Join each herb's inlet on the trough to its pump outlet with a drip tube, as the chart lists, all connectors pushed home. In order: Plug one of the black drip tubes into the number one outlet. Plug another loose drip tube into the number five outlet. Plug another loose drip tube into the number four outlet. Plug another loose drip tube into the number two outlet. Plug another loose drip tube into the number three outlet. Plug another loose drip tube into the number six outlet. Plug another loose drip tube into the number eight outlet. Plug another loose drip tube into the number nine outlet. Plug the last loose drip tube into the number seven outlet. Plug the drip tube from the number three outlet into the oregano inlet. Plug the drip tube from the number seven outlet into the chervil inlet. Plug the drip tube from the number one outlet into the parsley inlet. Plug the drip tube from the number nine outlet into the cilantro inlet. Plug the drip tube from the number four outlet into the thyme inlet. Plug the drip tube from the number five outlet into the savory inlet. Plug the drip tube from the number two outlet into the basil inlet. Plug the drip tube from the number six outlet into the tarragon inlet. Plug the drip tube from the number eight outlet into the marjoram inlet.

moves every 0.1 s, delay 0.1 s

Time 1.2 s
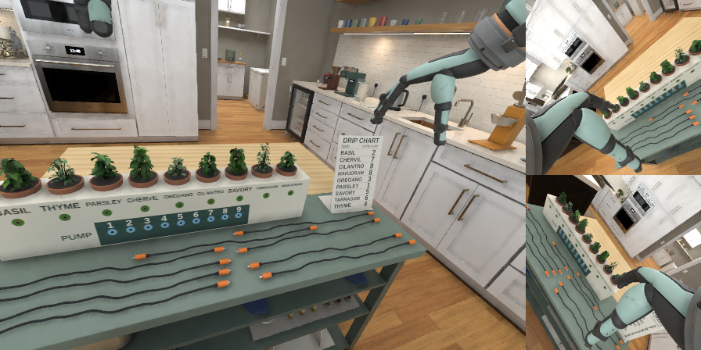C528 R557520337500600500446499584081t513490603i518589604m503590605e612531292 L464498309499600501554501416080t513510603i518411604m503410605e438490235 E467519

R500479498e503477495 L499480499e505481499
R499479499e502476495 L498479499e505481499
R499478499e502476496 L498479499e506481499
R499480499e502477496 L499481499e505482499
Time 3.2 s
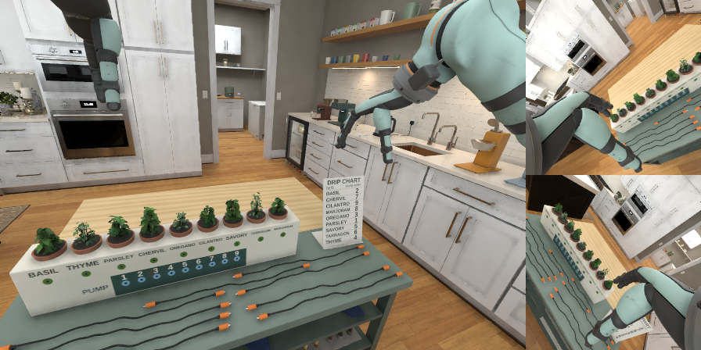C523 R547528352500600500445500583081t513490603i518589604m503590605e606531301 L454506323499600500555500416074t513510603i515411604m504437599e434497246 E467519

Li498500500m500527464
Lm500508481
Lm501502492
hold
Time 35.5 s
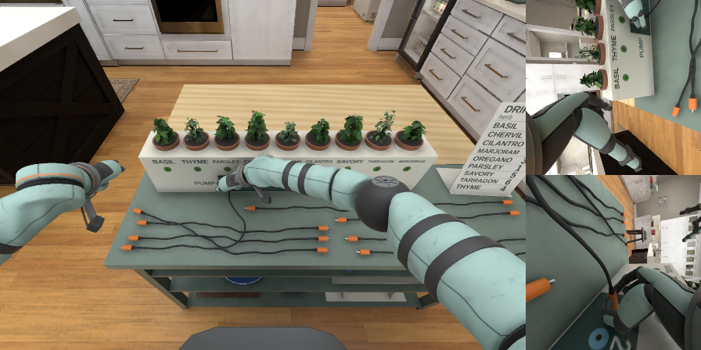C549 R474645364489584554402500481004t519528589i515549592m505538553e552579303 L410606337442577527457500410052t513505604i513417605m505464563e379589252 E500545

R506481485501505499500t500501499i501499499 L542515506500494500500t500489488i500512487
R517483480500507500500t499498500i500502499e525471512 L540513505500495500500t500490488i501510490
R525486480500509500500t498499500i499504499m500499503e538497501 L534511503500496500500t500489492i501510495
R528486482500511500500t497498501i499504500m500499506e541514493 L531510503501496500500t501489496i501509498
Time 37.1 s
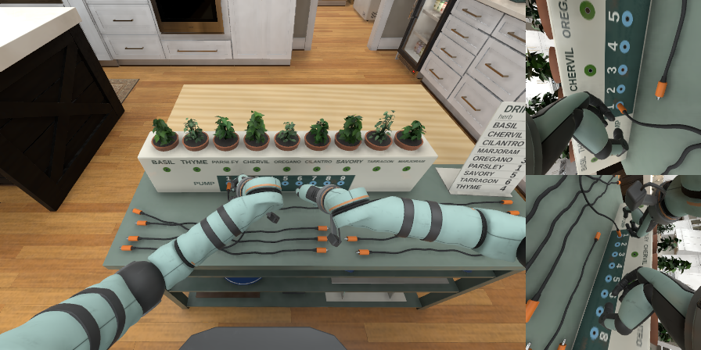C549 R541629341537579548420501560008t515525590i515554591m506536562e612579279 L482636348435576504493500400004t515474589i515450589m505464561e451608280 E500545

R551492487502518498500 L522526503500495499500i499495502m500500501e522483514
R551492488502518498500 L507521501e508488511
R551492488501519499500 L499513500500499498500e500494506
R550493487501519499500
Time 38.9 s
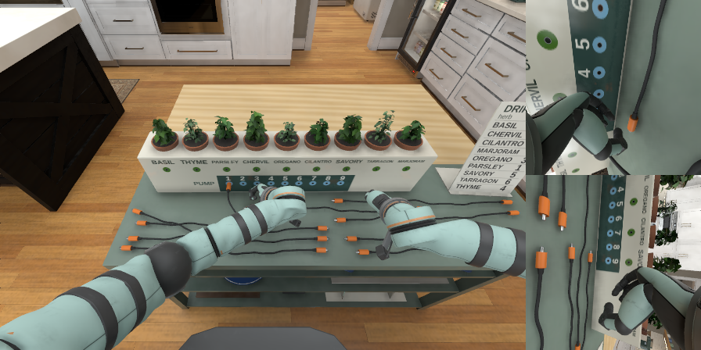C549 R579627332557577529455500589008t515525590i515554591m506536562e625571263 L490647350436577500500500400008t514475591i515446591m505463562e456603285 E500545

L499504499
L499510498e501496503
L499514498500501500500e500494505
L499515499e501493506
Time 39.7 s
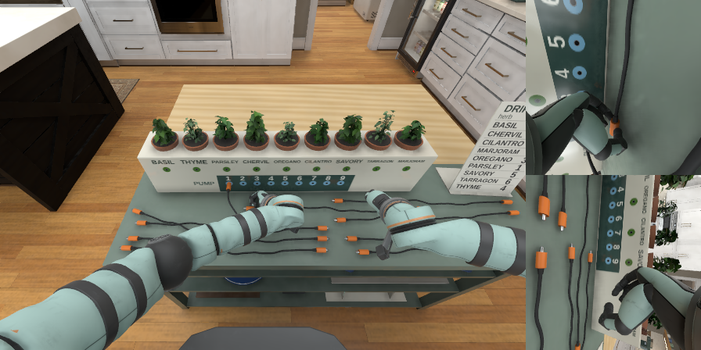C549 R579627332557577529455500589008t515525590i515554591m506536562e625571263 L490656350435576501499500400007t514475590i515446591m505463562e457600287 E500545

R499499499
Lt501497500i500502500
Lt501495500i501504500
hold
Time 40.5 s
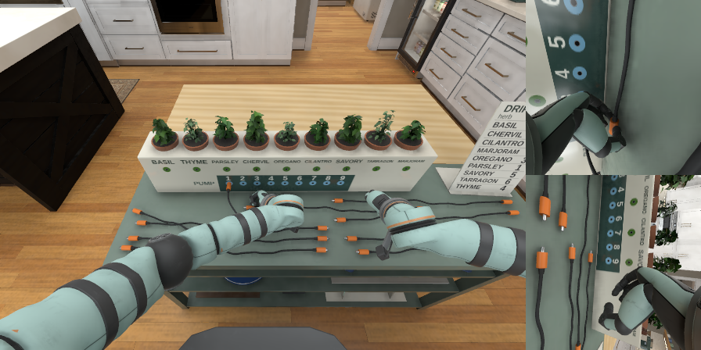C549 R579627332557577529455500589008t515525590i515554591m506536562e625572263 L490656350435576501499500400003t514472590i515448592m505464562e457600287 E500545

Lt502485491i503515491
Lt502484491i503516491m500500497
hold
Lm500500497
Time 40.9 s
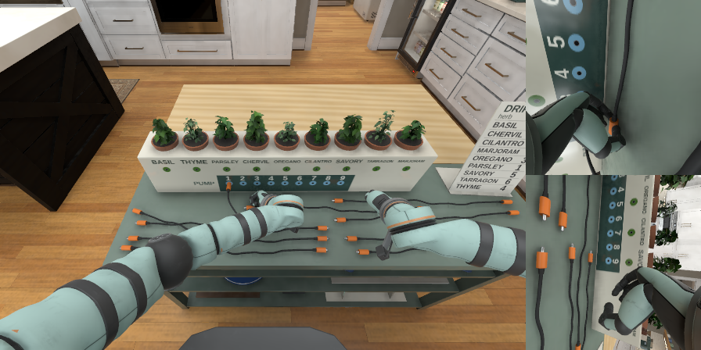C549 R579627332557577529455500589008t515525590i515554591m506536562e625572263 L490656350435576501499500400001t514470589i516449591m505463558e457600287 E500545

hold
hold
L506495498500501500500t503485491i502516490m500500498e504495503
L513490498500503499500e506491506
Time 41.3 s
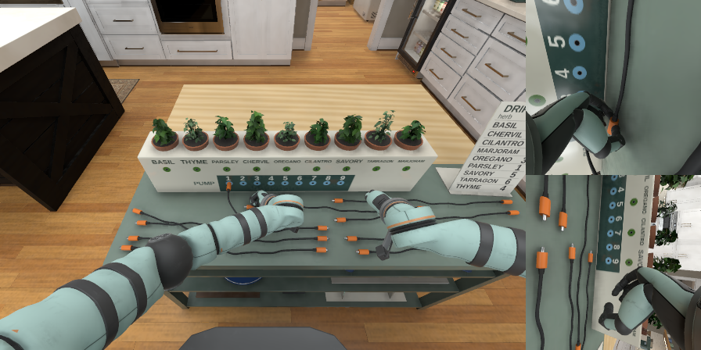C549 R579627332557577529455500589008t515525590i515554591m506536562e626572263 L490656350436576501499500400001t514470589i516449591m505463556e458599288 E500545

L514491499499509499500t503486492i502515491m500500498e499493507
L513495499498515498500t502490495i501511494m500500498
L511497499498517498500t501494497i500508496m500499498
L510497499498518498500t501493497i501508496
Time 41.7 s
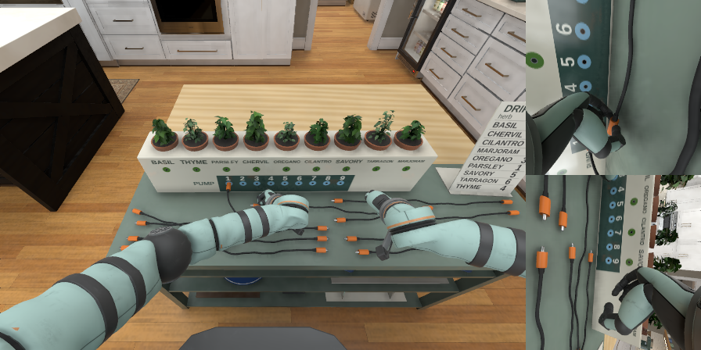C549 R579627332557577529455500589008t515525590i515554591m506536562e625572262 L497653350438578510483499402001t515470590i515450591m505463553e454598290 E500545

L510498499498518498500
L511499499498517498500t501491495i502510495
L511499499498517498500t501489494i502511494
L511498499497517497500t502487493i503513493
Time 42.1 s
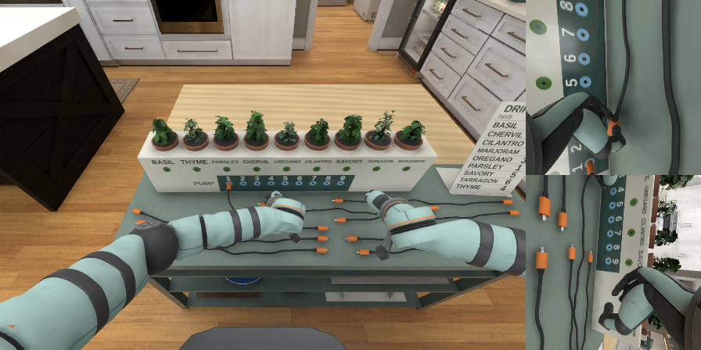C549 R579627332557577529455500589008t515525590i515554591m506536562e626572262 L502653350444579524457497410002t515471590i515450591m505462552e449596293 E500545

L510497499497517497500t502486492i503514491e488489510
L510495499498518498500t502484491i503516490
L510493499498518498500
L508492499498517497500t502483491i503516490
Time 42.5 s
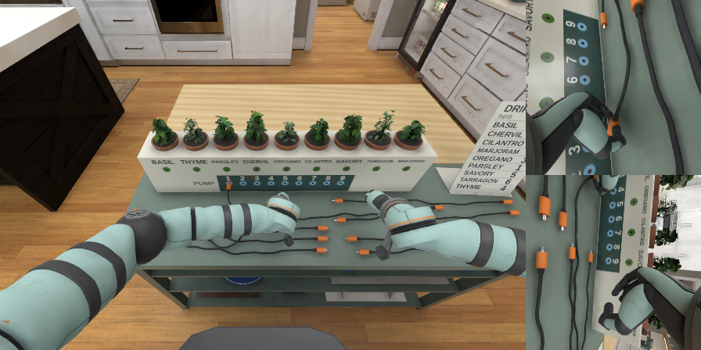C549 R579627332557577529455500589008t515525590i515554591m506536562e626571262 L508652350454582535434495425001t515471590i516450591m505462552e444591296 E500545

L507490499498517497500e487492506
L507489500498517498500
L506489501498517498500
L506490502497517497500
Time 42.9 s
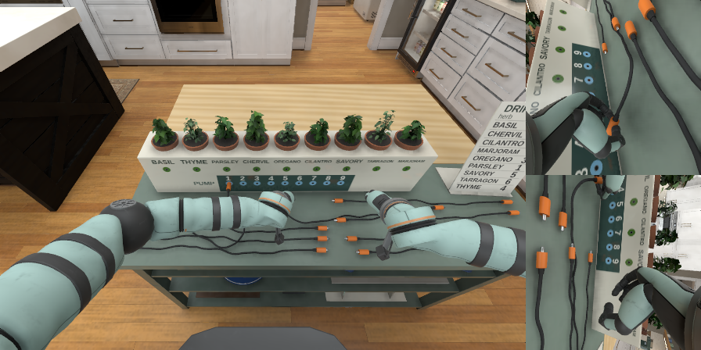C549 R579627332557577529455500589008t515525590i515554591m506536562e626571262 L512649351467584543417496445001t514470590i516450591m505462552e438587299 E500545

L507491502497518497500
L507491503498518498500
L506493506498517498500
L506495507497517498500
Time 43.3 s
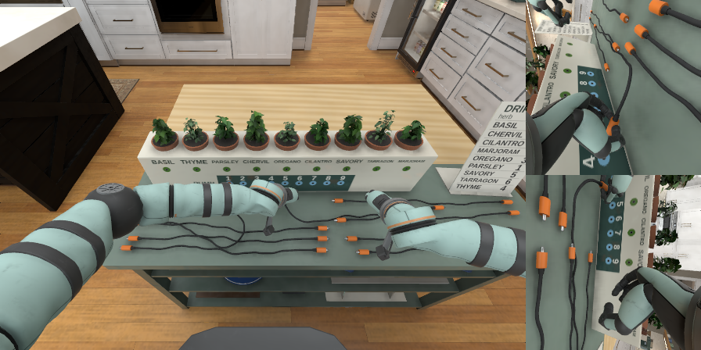C549 R579627332557577529455500589008t515525590i515554591m506536562e626571262 L516645352482586547405497469001t514470590i516450591m505462552e436580303 E500545

L504497508497518498500
L502499509498517497500e511471511
L500500509498512498500e515474509
L499500509499506499500e515482505
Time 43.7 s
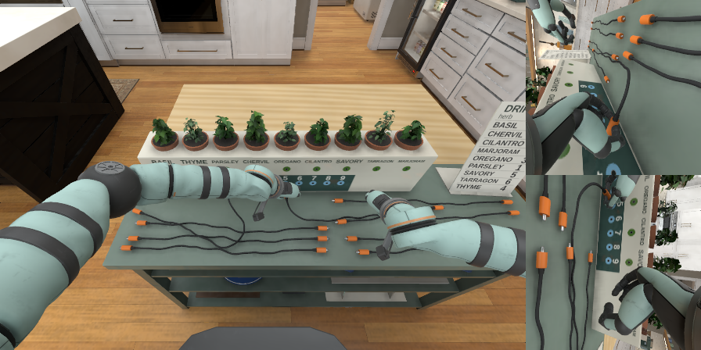C549 R579627332557577529455500589008t515525590i515554591m506536562e626571262 L518645356496588547400499494001t514470590i516450591m505462552e440569307 E500545

L499499505500503499500t503486493i503515491
Lt502490495i502511494
R499498499 L499498498t501494497i501508496
hold
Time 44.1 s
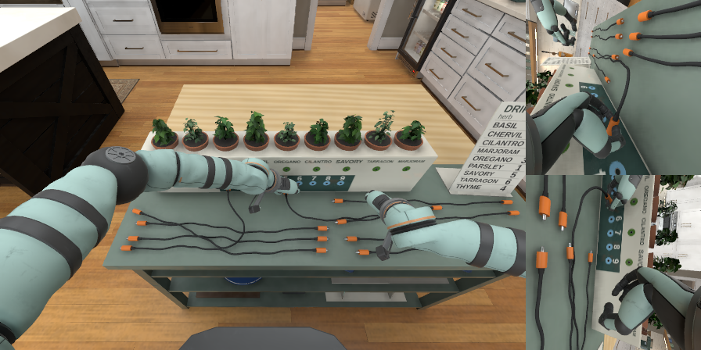C549 R579627332557577529455500589008t515525590i515554591m506536562e625572262 L518646359499589546400500498001t515471590i516450591m505462552e442566308 E500545

Lt501493497
hold
hold
L499498497
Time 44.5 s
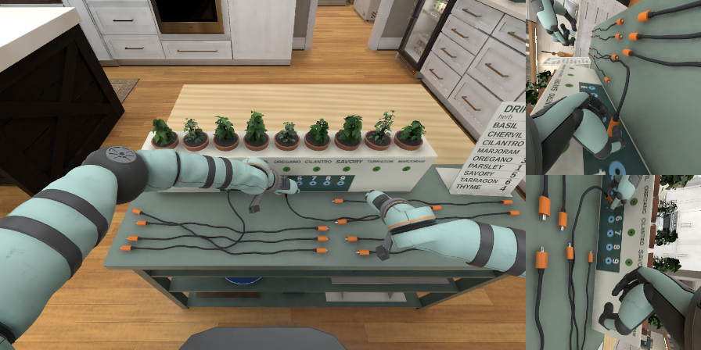C549 R579627332557577529455500589008t515525590i515554591m506536562e626571262 L518646359499589546400500498002t515471590i515450591m505462552e443566308 E500545

hold
L499499497
hold
hold
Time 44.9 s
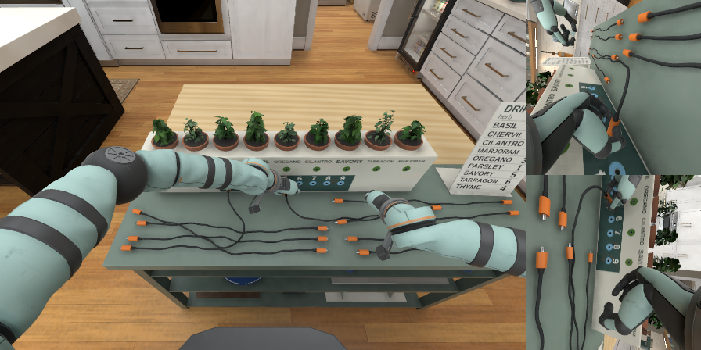C549 R579627332557577529455500589008t515525590i515554591m506536562e626571262 L518646359499589546400500498002t515471590i515450591m505462552e442567308 E500545

L499498498
L500497499
L501496501
L502497502
L501498502
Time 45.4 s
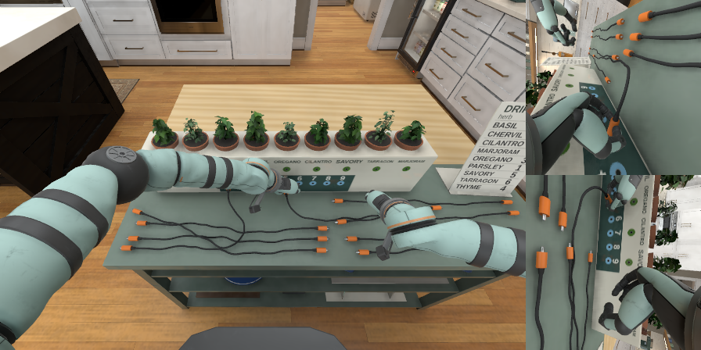C549 R579627332557577529455500589008t515525590i515554591m506536562e626571262 L519646359499589546400500498002t515471590i515450591m505462552e444566308 E500545

L499497503
L499497503
L498498503501503501500
L498499502501510500500
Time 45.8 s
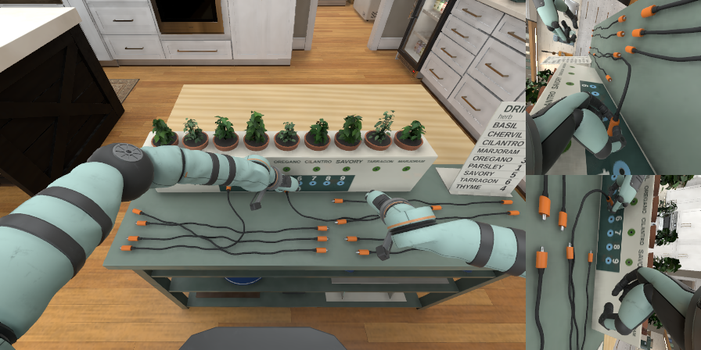C549 R579627332557577529455500589008t515525590i515554591m506536562e626571262 L519645361499589546400500499002t516471590i515450591m505462552e446565308 E500545

L497499501501511499500t500490496i502509495
L496499500501506499500t499488495i502511494
Lt500487494i503513493
Lt500486493i503514491
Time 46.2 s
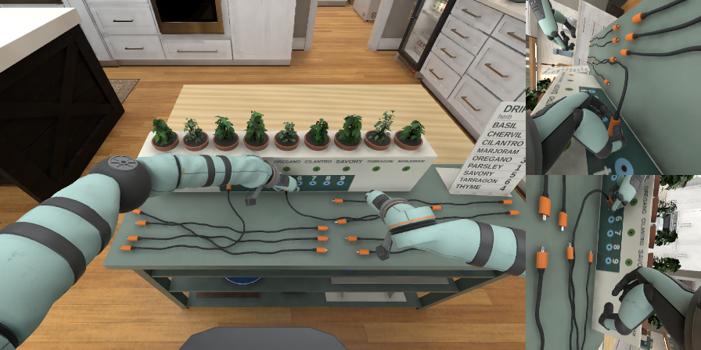C549 R579627332557577529455500589008t515525590i515554591m506536562e626572263 L519646362505588547401500510002t516471590i515450591m505462552e443571307 E500545

Lt501484492i504516490
L499498501500501500500t501483491i504516489
L498498503500502500500t500483491
L498498504500502500500
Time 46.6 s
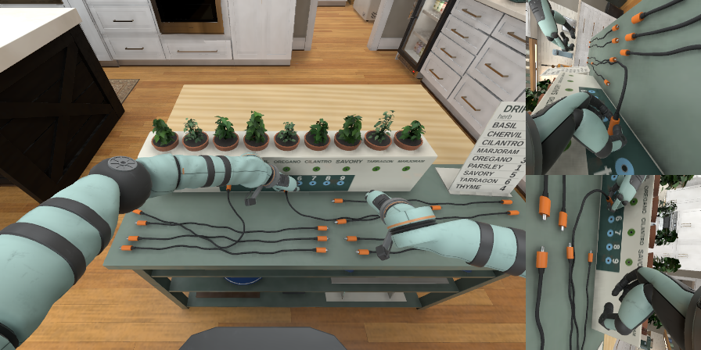C549 R579627332557577529455500589008t515525590i515554591m506536562e625572263 L519646362505588547401500511001t517471590i515450591m505462552e443572307 E500545

L498498505500502500500
L498498506500502500500
L498498506
hold
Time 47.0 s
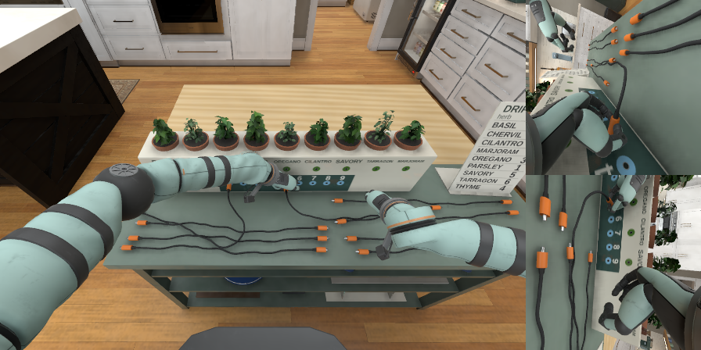C549 R579627332557577529455500589008t515525590i515554591m506536562e626572263 L519646364506588547401500514001t518470590i515450591m505462552e444575306 E500545

L497498505500500500500
hold
hold
hold
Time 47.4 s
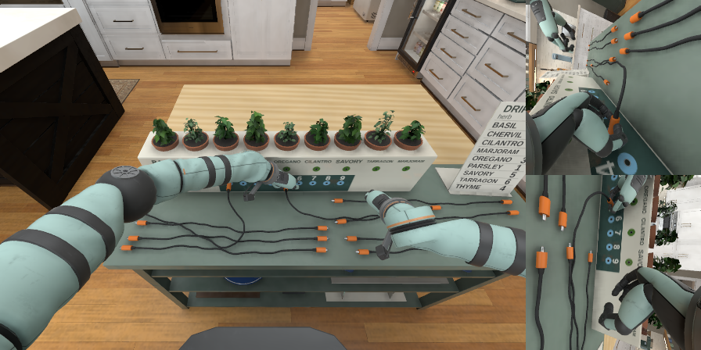C549 R579627332557577529455500589008t515525590i515554591m506536562e625572263 L519646364507588547401500515001t518470590i515450591m505462552e444575306 E500545

R489503500500504500500 L498498500t499492496i502509495
R478509500500508500500 L498498498t501500500i500501500
R467513500500512500500 Lt500501500i500499500
R459516500500515500500 L498497498t500501500
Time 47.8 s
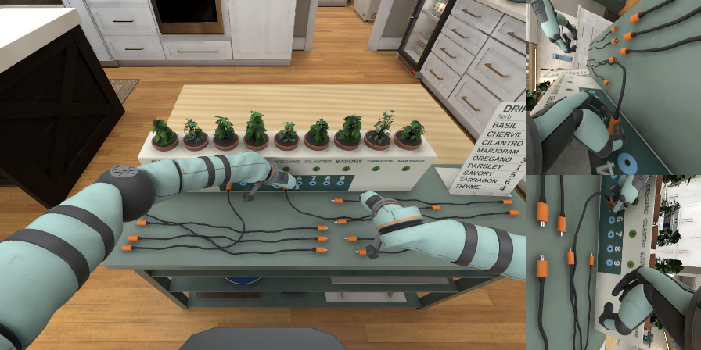C549 R573630332559577524463500593008t515525590i515554591m506536562e618583268 L519645364507588547401500515003t518471590i515449591m505462552e443574306 E500545

R456517500500516499500 L498491493501499500500t500502500i500498500
R457517499501516499500e444545513 L498484487501497500500t500500499i500501500
R465514498501513500500e454532508 L496484486501494500500t500502500i500499500
R475512498500509500500 L492489486500493501500t499502500m500501504
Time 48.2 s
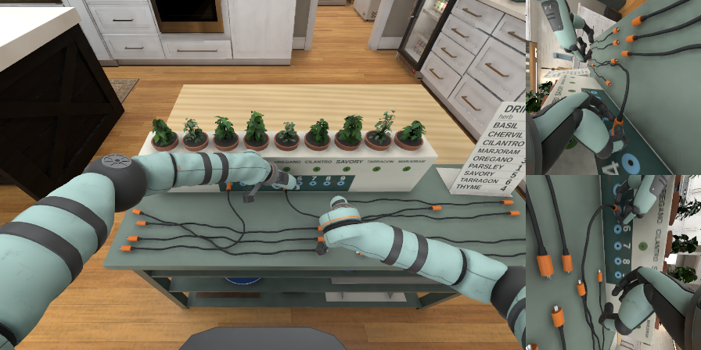C549 R555638332563577509486500599008t515525590i515554591m506536562e596603272 L518642361505587548401499511004t518473590i515448591m505462552e442563309 E500545

R481511499500508500500 L492492486499493501500t498502501i500498500m500500505e494482504
R482511500500508500500 L493491486500491501500t497502500m500500506e479506498
R485512500501506500500 L487490486502488501500t498501500m500500505
R490513499501505500500 L480488486503485501500m500500504
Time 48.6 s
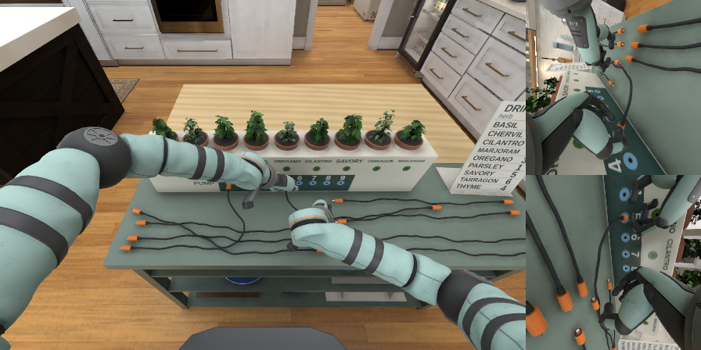C549 R547644332564577501499500600008t515525590i515554591m506536562e584609273 L514638356497587549400498498007t516475590i515446591m505463558e433562308 E500545

R495510498500503500500 L476489486503483501500m500500503
L475490486503483501500m500500502
L475491486503483501500
L475492487503482502500
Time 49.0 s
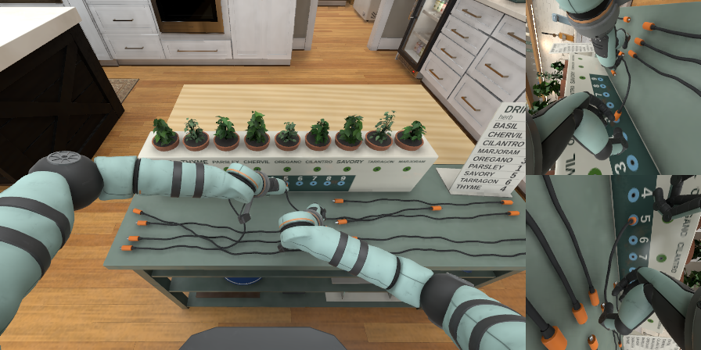C549 R545647332564577498502500600008t515525590i515554591m506536562e582610273 L504634350484585551404497474008t515475590i515446591m505463562e421570304 E500545

L475493487503482502500
L475493486503483502500t499500500
L474493486502483502500e489506494
L474493486502482502500e490506494
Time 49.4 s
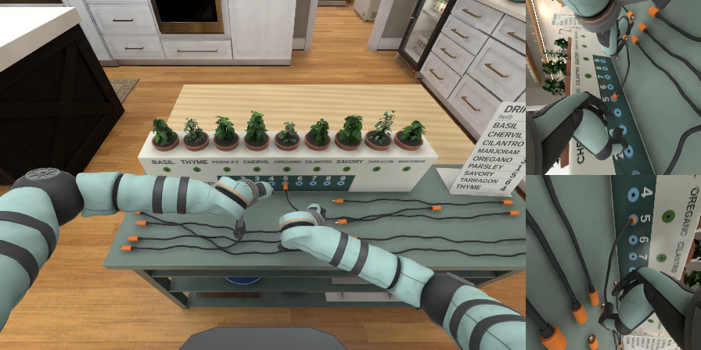C549 R545647332564577499502500600008t515525590i515554591m506536562e582610273 L492630345470582548414498449008t515475590i515446591m505463562e414573301 E500545

L474493486502482503500e492508494
L475493486502483503500e494509493
L475494485502483503500e494510492
L475494485502482502500e495512492
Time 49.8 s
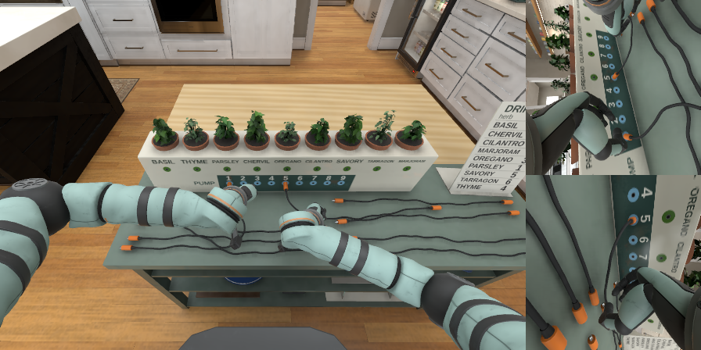C549 R545647332564577499502500600008t515525590i515554591m506536562e582610273 L481627339456580541430498429008t514475590i515446591m505463562e410577297 E500545

L474495485502482502500
L475496486502483503500
L481500489502487503500
L488505492501491502500
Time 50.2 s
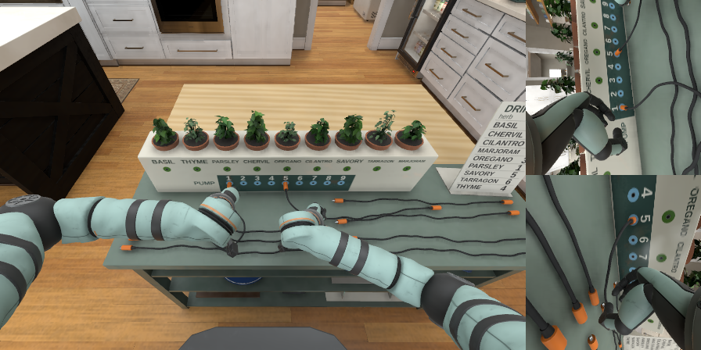C549 R546647332564577499502500600008t515525590i515554591m506536562e582610273 L470625334446578533448500415008t514475590i515446591m505463562e408581294 E500545

L494505495
hold
hold
hold
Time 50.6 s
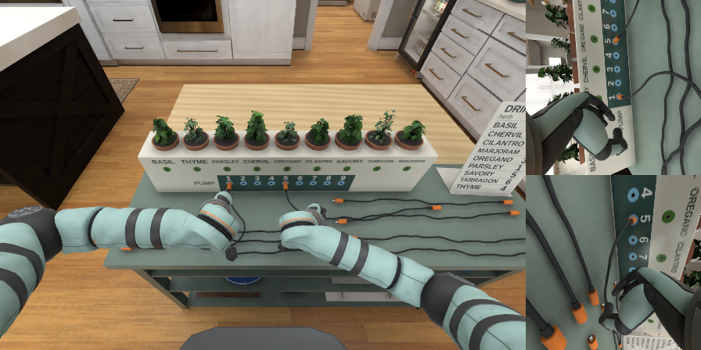C549 R545647332564577499502500600008t515525590i515554591m506536562e582610273 L467627332443577529455500411008t514475590i515446591m505463562e408585292 E500545

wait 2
L501499500
R501499500
L501498500
hold
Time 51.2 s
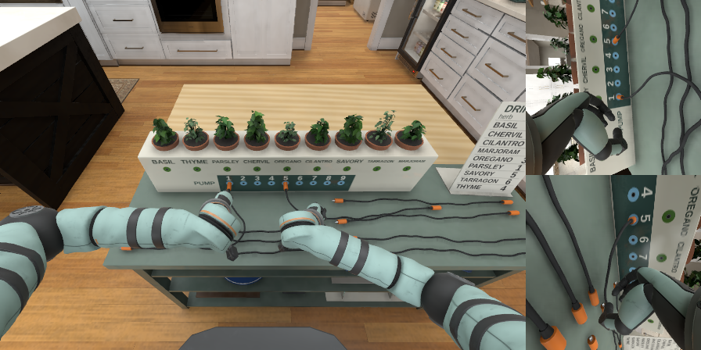C549 R546647332564577499502500600008t515525590i515554591m506536562e582610273 L467627332443577529455500411008t514475590i515446591m505463562e408585292 E500545

hold
R500507498
R500514498
R500513499
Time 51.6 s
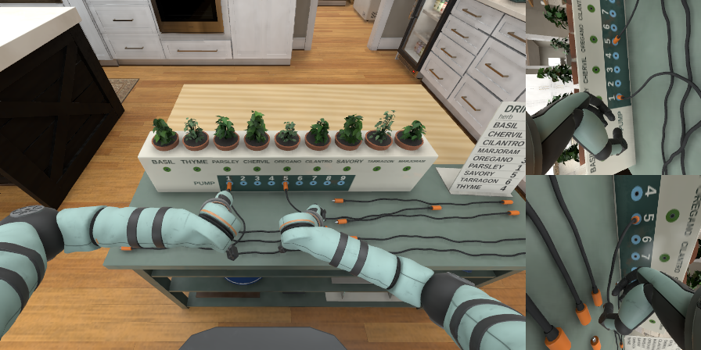C549 R546651332564577499502500600008t515525590i515554591m506536562e582610273 L467627332443577529455500411008t514475590i515446591m505463562e408585292 E500545

R500510499e500497504
R500505500
R500501501
R500499503500499500500
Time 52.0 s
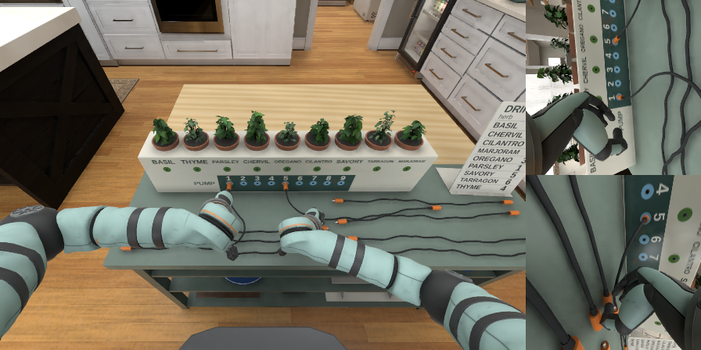C549 R546654332564577499502500600008t515525590i515554591m506536562e582609274 L467627332443577529455500411008t514475590i515446591m505463562e408585292 E500545

R501499506500497500500
R501499509500496500500t500500501
R501498511501496500500
R501498510501496500500
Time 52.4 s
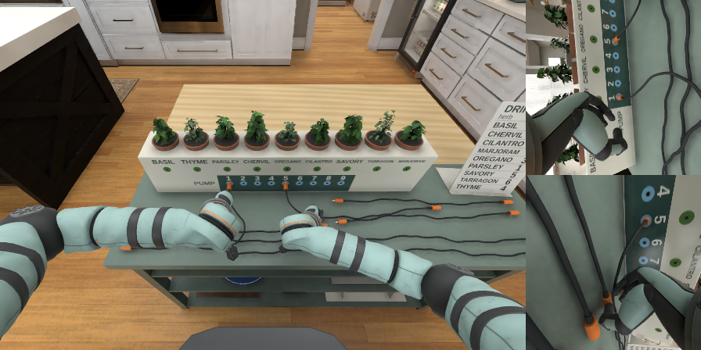C549 R546654336564577502497500600008t515525591i515554591m506536562e583607277 L467627332443577529455500411008t514475590i515446591m505463562e408585292 E500545

R500499506500496500500
R500503501
R500506497
hold
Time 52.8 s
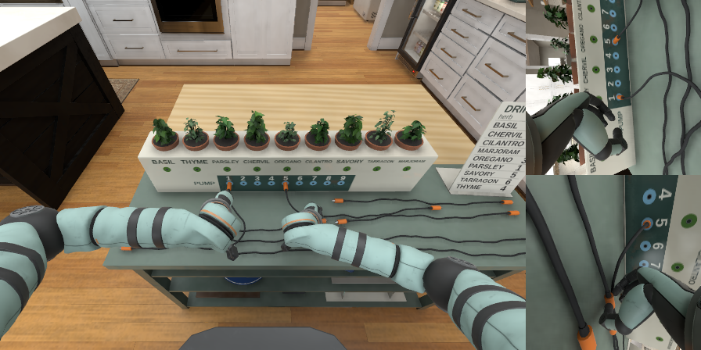C549 R546655338564576504494500600008t514525591i515554591m506536562e584605278 L467627332443577529455500411008t514475590i515446591m505463562e408585292 E500545

hold
Rt500505500i500496501
hold
Ri500495500
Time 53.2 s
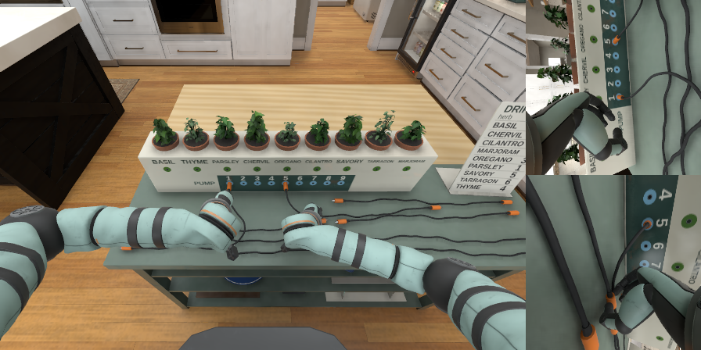C549 R546655338564576505494499600006t514527591i514554592m506536562e584606278 L467627332443577529455500411008t514475590i515446591m505463562e408585292 E500545

Ri500500499
Rt500499499
Rt501503497i502492497m500500499
Rt502509494i503485494m500500497
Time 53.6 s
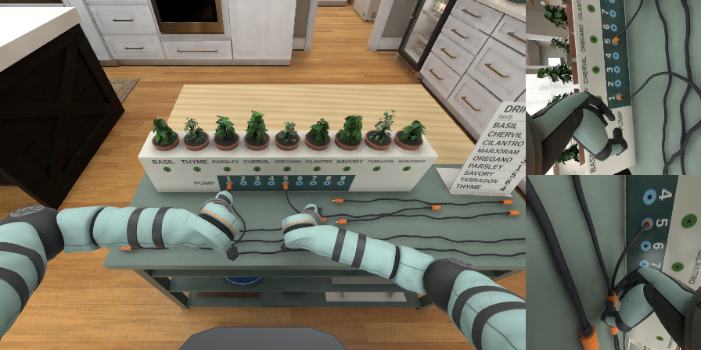C549 R546655338564577505494499600004t515529590i515555591m506536562e584606278 L467627332443577529455500411008t514475590i515446591m505463562e408585292 E500545

Rt502514491i504481490
Rt502514492i503483490m500500497
Ri503483490m500500497
hold
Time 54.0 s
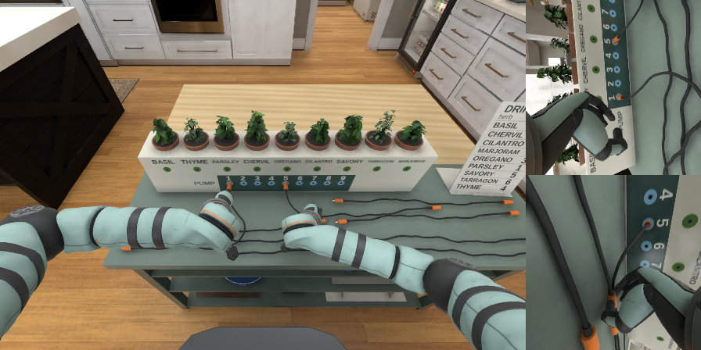C549 R546655338564577505494499600002t515529589i515552591m506536558e584606278 L467627332443577529455500411008t514475590i515446591m505463562e408585292 E500545

R501501498t502515491m500500497
Ri504482490
R501497498499499500500
R503489498499497500500m500500498
R503483499499493501500t502516490i504482488e516489504
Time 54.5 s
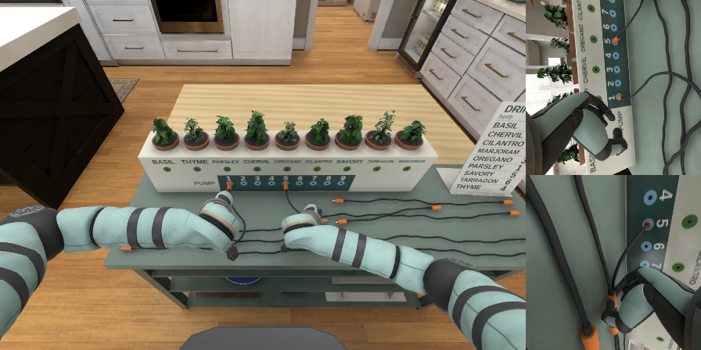C549 R546655337564577505492500600002t515529590i515551592m506536556e585605278 L467627332443577529455500411008t514475590i515446591m505463562e408585292 E500545

R502483499499487502500e522482507
R501484499498483502500t502517490i504482488m500501499
R500485500498482502500
R498485501498482502500
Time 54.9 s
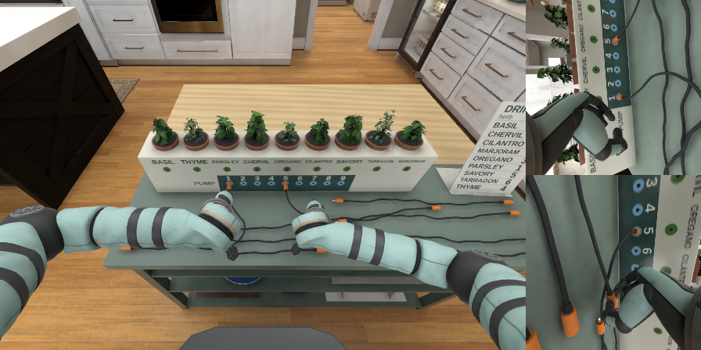C549 R546648338560578516472502596002t515529590i515551592m506537554e595597280 L467627332443577529455500411008t514475590i515446591m505463562e408585292 E500545

R496486501497482502500
R495487502497482502500
R493487503498482502500
R491489503498482502500e511477508
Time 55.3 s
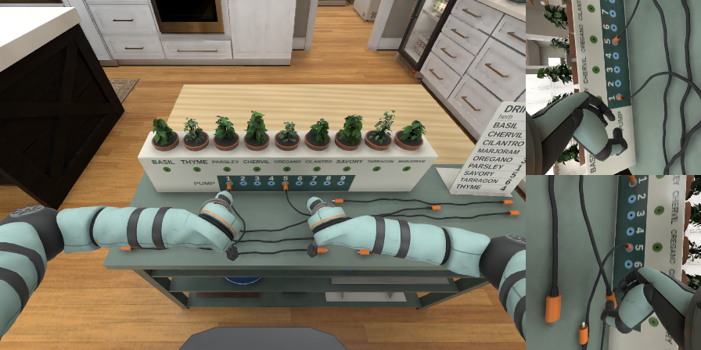C549 R544643339552581529447504584002t515529590i515551592m506537553e603587282 L467627332443577529455500411008t514475590i515446591m505463562e408585292 E500545

R490491503498482502500
R489494504497482502500
R488495505497482503500
R487496505498482503500
